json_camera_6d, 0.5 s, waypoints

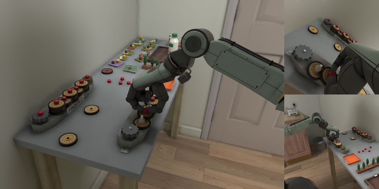R 11 53 722, -3 86 51, -95 -18 25, 4, tips 22 39 128, 24 70 130, 8 53 81, -13 50 72. Base. Camera 1198, 3 -86 -51
{"arm": {"position": [0.011, 0.053, 0.722], "rotation": [-0.309, 0.472, -0.825, -0.950, -0.184, 0.251], "gripper": 0.004, "thumb": [0.022, 0.039, 0.128], "index": [0.024, 0.070, 0.130], "middle": [0.008, 0.053, 0.081], "ring": [-0.013, 0.050, 0.072]}, "base": [0.000, 0.000, 0.000]}

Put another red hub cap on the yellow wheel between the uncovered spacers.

{"arm": {"position": [0.011, 0.051, 0.721], "rotation": [-0.309, 0.472, -0.825, -0.950, -0.185, 0.250], "gripper": 0.006, "thumb": [0.022, 0.038, 0.128], "index": [0.024, 0.072, 0.131], "middle": [0.008, 0.053, 0.080], "ring": [-0.013, 0.050, 0.071]}, "base": [0.000, 0.000, 0.000]}
